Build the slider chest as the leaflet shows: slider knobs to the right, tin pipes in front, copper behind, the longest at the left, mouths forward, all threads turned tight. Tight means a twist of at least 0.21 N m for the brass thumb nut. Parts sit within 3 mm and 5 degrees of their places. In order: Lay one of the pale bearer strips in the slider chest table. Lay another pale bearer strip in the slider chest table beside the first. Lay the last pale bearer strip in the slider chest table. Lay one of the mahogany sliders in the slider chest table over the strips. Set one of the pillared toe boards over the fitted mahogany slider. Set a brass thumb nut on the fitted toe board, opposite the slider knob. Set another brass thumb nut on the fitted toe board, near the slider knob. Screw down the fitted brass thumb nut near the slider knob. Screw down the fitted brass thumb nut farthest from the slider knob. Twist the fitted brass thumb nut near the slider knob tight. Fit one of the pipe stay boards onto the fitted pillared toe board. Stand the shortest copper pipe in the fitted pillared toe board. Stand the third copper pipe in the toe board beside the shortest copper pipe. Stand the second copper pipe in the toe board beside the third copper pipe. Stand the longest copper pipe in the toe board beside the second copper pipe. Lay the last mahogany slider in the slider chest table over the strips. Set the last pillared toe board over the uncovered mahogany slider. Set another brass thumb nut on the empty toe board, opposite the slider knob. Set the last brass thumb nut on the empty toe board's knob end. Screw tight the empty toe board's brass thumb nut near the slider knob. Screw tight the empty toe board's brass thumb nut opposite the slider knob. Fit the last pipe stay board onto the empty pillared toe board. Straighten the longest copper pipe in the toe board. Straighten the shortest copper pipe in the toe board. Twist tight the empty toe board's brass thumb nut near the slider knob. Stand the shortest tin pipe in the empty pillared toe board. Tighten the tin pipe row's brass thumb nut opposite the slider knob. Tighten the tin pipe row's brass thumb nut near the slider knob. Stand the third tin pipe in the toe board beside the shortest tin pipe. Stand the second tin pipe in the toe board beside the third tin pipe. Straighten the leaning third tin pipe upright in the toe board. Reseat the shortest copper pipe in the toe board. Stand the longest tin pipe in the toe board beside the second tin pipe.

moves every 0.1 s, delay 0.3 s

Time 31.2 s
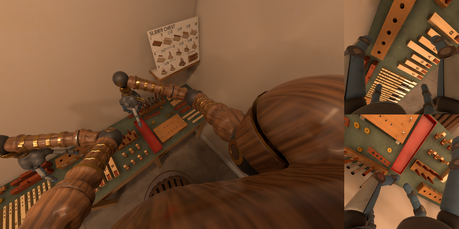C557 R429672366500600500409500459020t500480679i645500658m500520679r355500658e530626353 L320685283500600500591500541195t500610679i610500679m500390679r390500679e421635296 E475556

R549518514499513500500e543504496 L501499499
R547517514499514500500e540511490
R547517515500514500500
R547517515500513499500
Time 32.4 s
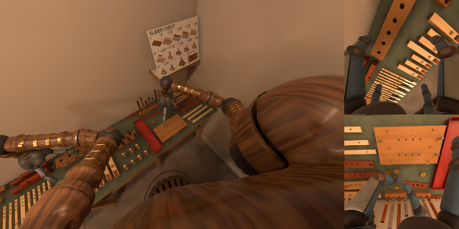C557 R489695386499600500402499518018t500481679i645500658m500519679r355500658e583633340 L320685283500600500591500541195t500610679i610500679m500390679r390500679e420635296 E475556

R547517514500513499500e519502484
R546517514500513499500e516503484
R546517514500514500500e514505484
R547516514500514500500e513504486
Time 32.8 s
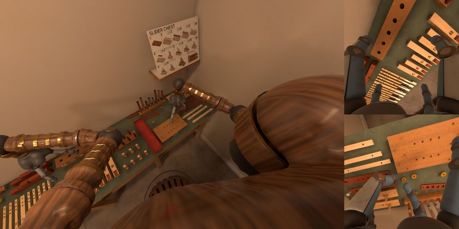C557 R510703392499600500408499538018t500481679i645500658m500519679r355500658e595636330 L320685283500600500591500541195t500610679i610500679m500390679r390500679e420635297 E475556

R546517514500513499500e511503487
R546518513500513499500e509503488
R545520512501513500500e504509485
R544522509501513499500e501511484
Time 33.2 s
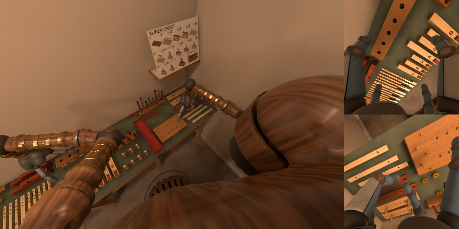C557 R530711399499600499418500557018t500481679i645500658m500519679r355500658e602638322 L320685283500600500591500541195t500610679i610500679m500390679r390500679e420635297 E475556

R542525507501513499500e501509487
R539525505501512499500e501506490
R523516502501507499500
R507504500
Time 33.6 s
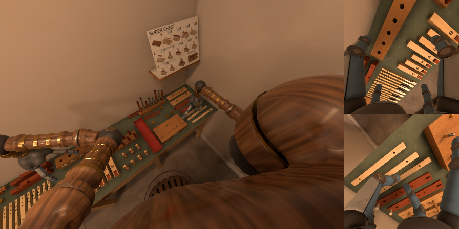C557 R550721404499600499431500572018t500481679i645500658m500519679r355500658e605642315 L319685283500600500591500541195t500610679i610500679m500390679r390500679e420635296 E475556

R499499499501500499500
hold
hold
hold
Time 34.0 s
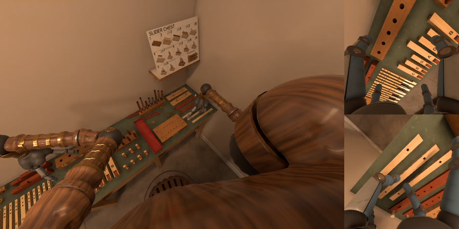C557 R561728406499600499439500579018t500481679i645500658m500519679r355500658e605643312 L319685283500600500591500541195t500610679i610500679m500390679r390500679e420635296 E475556

R498498499
R497498499
hold
hold
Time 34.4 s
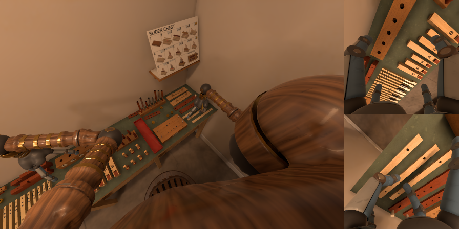C557 R561728406500600500439500579018t500481679i645500658m500519679r355500658e605644312 L319685283500600500591500541195t500610679i610500679m500390679r390500679e420635297 E475556

hold
R499506498
R499513497500501500500
R499514497
R500510499
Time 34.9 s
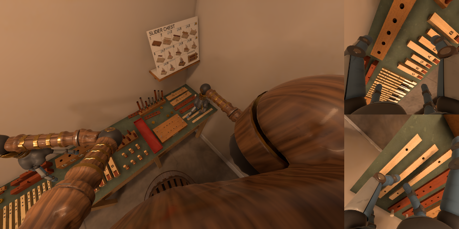C557 R561728406500600500439500579018t500481679i645500658m500519679r355500658e605644312 L319685283500600500591500541195t500610679i610500679m500390679r390500679e420635297 E475556

R500505499
hold
hold
hold
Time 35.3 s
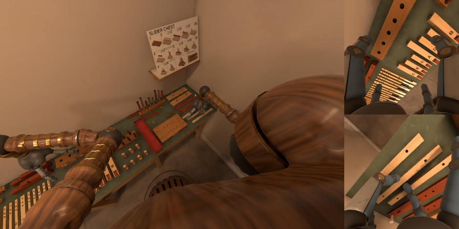C557 R560734405500600500440500580018t500481679i645500658m500519679r355500658e603645312 L319685283500600500591500541195t500610679i610500679m500390679r390500679e420635296 E475556

Rt500503500m500497500
Rt500506500m500495500
hold
Rm500497500
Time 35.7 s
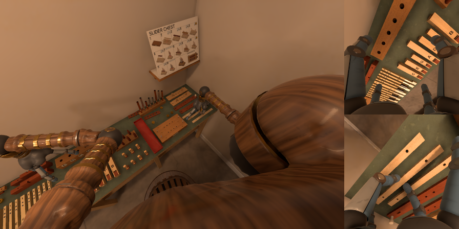C557 R560734405500600500440500580018t500481679i645500658m500519679r355500658e603645311 L319685283500600500591500541195t500610679i610500679m500390679r390500679e420635297 E475556

R500499499t500504497i499500501m500494496r501500501
Rt500505496i497500503m500492495r503500503
Rt500506497i495500504m500490495r505500504
Rt500504498i494500505r506500505
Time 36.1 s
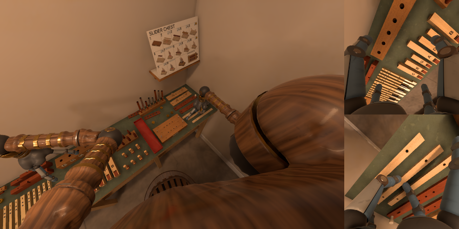C557 R560734405500600500440500580011t500486680i645500658m500516680r355500658e603645311 L319685283500600500591500541195t500610679i610500679m500390679r390500679e420635297 E475556

Rt500504499i492500506m500493497r508500506
R500499499t500505498i493500505m500492496r507500505
R500498499t500505497i492500506m500491495r508500506
R500497499t500506496i492500505m500490494r508500505
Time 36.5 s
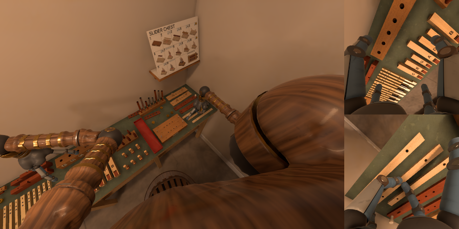C557 R560734405500600500440500580002t500490677i641500661m500512677r359500661e603645312 L319685283500600500591500541195t500610679i610500679m500390679r390500679e420635297 E475556

Rt500507496i492500505m500488493r508500505
Ri492500505r508500505
Ri492500504r508500504
Rt500508495i492500504r508500504
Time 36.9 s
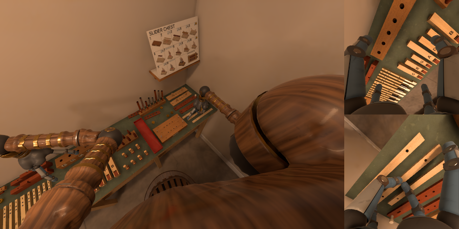C557 R561734405500600500440500580002t500490677i631500669m500511677r369500669e603645311 L319685283500600500591500541195t500610679i610500679m500390679r390500679e420635296 E475556

R499498499i493500504r507500504
R499497499
R500493499i495500503r505500503
R499487498
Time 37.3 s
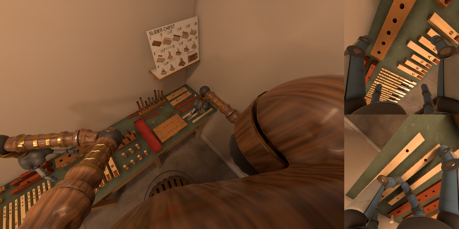C557 R561733405500600500440500580001t500490678i621500674m500511677r379500674e603645311 L319685283500600500591500541195t500610679i610500679m500390679r390500679e420635297 E475556

R492478497
R484472495e502494506
R474469492500500501500e500495508
R466470488e495498508
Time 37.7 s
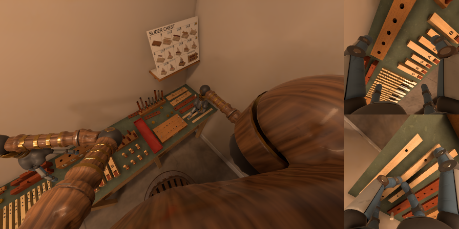C557 R560730405500600500440500580002t500490678i616500677m500511677r384500677e604645311 L319685283500600500591500541195t500610679i610500679m500390679r390500679e420635296 E475556

R460474484499501501500e490502509
R457477482
R456483480
R455487479499499500500
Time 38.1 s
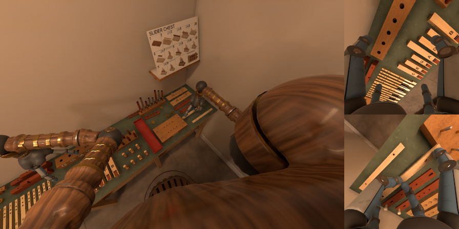C557 R548717402499600500440499580002t500490678i616500677m500511677r384500677e604644313 L319685283500600500591500541195t500610679i610500679m500390679r390500679e420635296 E475556

R455492478e481505509
R454495477500499500500e480506509
R453497478e477507509
R453499479501500499500e474507510
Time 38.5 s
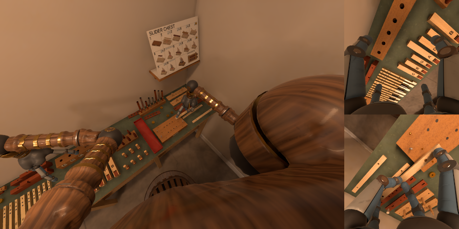C557 R528710394499600499440500580002t500490678i616500677m500511677r384500677e599646315 L319685283500600500591500541195t500610679i610500679m500390679r390500679e420635297 E475556

R453500479e473507510
R453501479e472507510
R454503480e471506509
R456506480e472506508
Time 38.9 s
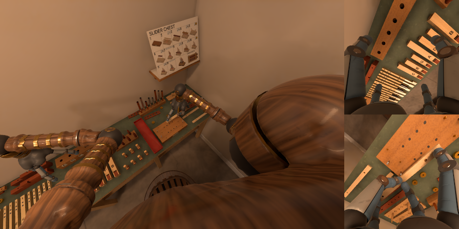C557 R508710385500600500440500580001t500490678i616500677m500511677r384500677e589650318 L320685283500600500591500541195t500610679i610500679m500390679r390500679e420635297 E475556

R464511483
R474516487
R486519492
R496518497
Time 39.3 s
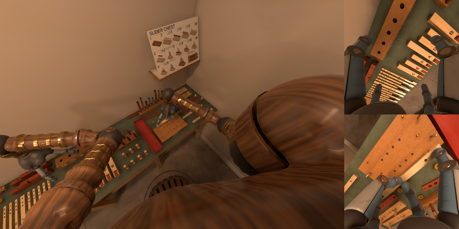C557 R488712377501600500440500580001t500490678i616500677m500511677r384500677e578652322 L320685283500600500591500541195t500610679i610500679m500390679r390500679e420635297 E475556

R500510499
R501502499
hold
hold
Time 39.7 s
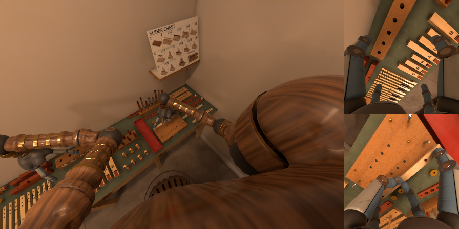C557 R483720374501600500440500580001t500490678i616500677m500511677r384500677e572655321 L320685283500600500591500541195t500610679i610500679m500390679r390500679e420635297 E475556

hold
hold
R501500499
hold
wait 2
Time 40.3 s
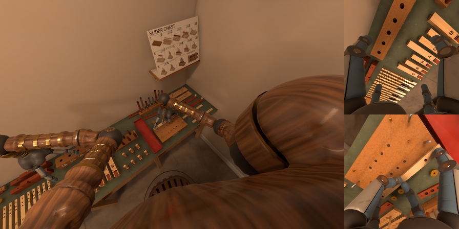C557 R483720374500600500440500580001t500490678i616500677m500511677r384500677e572655320 L320685283500600500591500541195t500610679i610500679m500390679r390500679e420635297 E475556

R500501498
R500502498
R500504499
R500505499
R500505499
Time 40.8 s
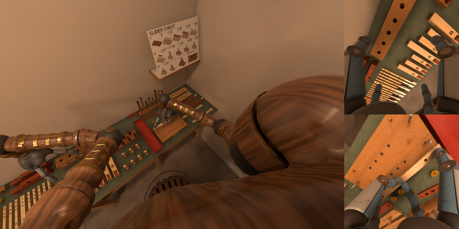C557 R483720374500600500440500580001t500490678i616500677m500511677r384500677e572655320 L320685283500600500591500541195t500610679i610500679m500390679r390500679e420635297 E475556

R500504499
hold
R501500499
hold
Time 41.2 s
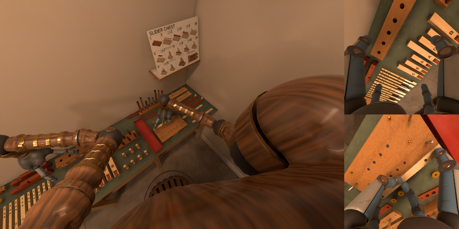C557 R483723374500600500440500580001t500490678i616500677m500511677r384500677e572656320 L320685283500600500591500541195t500610679i610500679m500390679r390500679e420635297 E475556

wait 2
Rt500504497i508500496m500493495r492500496
Rt500497500i519500489m500501499r481500489
Rt500492501i523500486m500507501r477500486
Rt500491502i519500487m500508502r481500487
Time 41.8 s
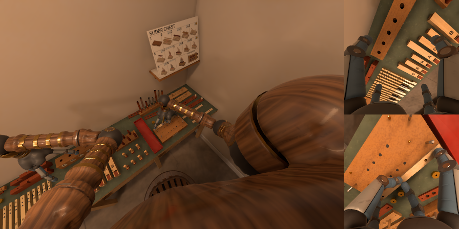C557 R483723374500600500440500580002t500490677i616500677m500511677r384500677e572656319 L320685283500600500591500541195t500610679i610500679m500390679r390500679e420635297 E475556

Ri513500490r487500490
Ri509500493r491500493
R500498499t500500501
R500494499t500501500
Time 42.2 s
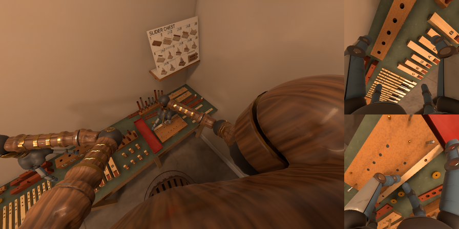C557 R483723374500600500440500580015t500482679i639500663m500517678r361500663e572656319 L320685283500600500591500541195t500610679i610500679m500390679r390500679e420635297 E475556

R501484500
R506476500e505493508
R521477503e515492503
R537483506e524494495
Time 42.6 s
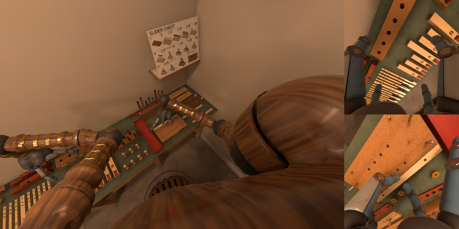C557 R483721374500600500440500580018t500481679i646500657m500519679r354500657e572656319 L320685283500600500591500541195t500610679i610500679m500390679r390500679e420635297 E475556

R548488509e530495491
R552492510e532494489
R553497510e531493488
R554500511e530493487
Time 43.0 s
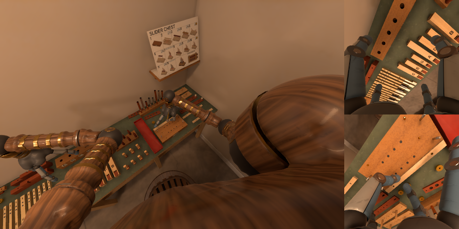C557 R494713376500600501440499580018t500482679i646500657m500519679r354500657e579654319 L320685283500600500591500541195t500610679i610500679m500390679r390500679e421635297 E475556

R554503511e529492487
R554505511
R554508511
R553509511499500500500
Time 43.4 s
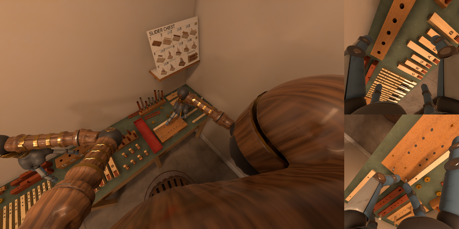C557 R518712381500600501440499580018t500482679i646500657m500519679r354500657e594651312 L320685283500600500591500541195t500610679i610500679m500390679r390500679e420635297 E475556

R551511512
R551513514
R550515516e515490497
R548516518501501500500e513490500
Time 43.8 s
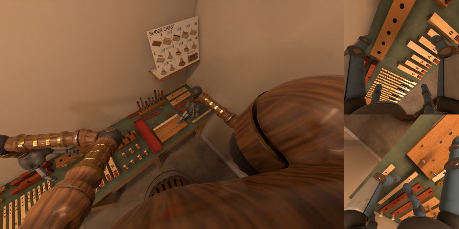C557 R538716385499600500439500580018t500482679i646500657m500519679r354500657e605648305 L319685283500600500591500541195t500610679i610500679m500390679r390500679e420635297 E475556

R548517520e508491503
R543517519501502499500e504493505
R526510511
hold
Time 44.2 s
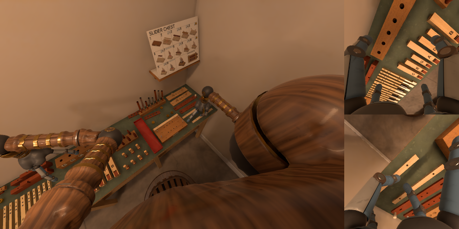C557 R563724394499600499440500580018t500482679i646500657m500519679r354500657e612644302 L319685284500600500591500541195t500610679i610500679m500390679r390500679e420635297 E475556

R499499499
hold
R499500498
R500506498
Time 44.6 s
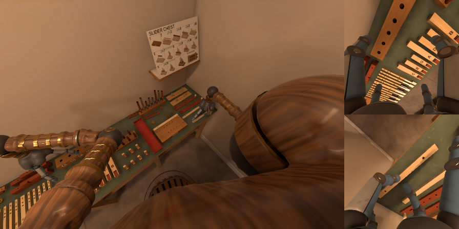C557 R572728398499600500441500581018t500482679i646500657m500519679r354500657e613643302 L319685283500600500591500541195t500610679i610500679m500390679r390500679e420635296 E475556

R501513498
R500514498
R499511498
R499506498
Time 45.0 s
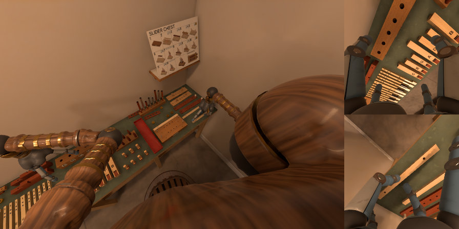C557 R573730398500600500441500581018t500482679i646500657m500519679r354500657e613643302 L319685283500600500591500541195t500610679i610500679m500390679r390500679e420635297 E475556

hold
hold
hold
hold
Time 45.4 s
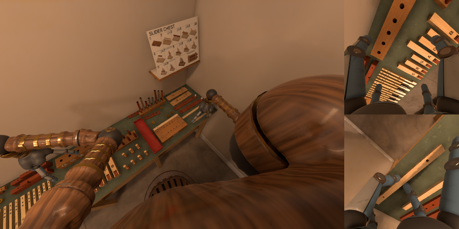C557 R573735398500600500441500581018t500482679i646500657m500519679r354500657e611645302 L319685283500600500591500541195t500610679i610500679m500390679r390500679e420635297 E475556

R499498499
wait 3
Rt500505500m500495500
hold
Rt500506500m500495500
Rt500502498m500497498
Rt500505497i498500502m500491495r502500502
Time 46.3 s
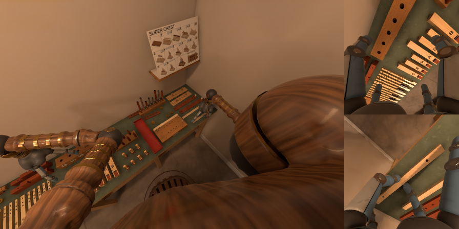C557 R572734398500600500441500581014t500484679i646500657m500518679r354500657e611645302 L319685283500600500591500541195t500610679i610500679m500390679r390500679e420635297 E475556

Rt500504497i495500504r505500504
Rt500504498i494500505r506500505
Rt500503498i494500505m500494497r506500505
Rt500504498i492500506m500493496r508500506
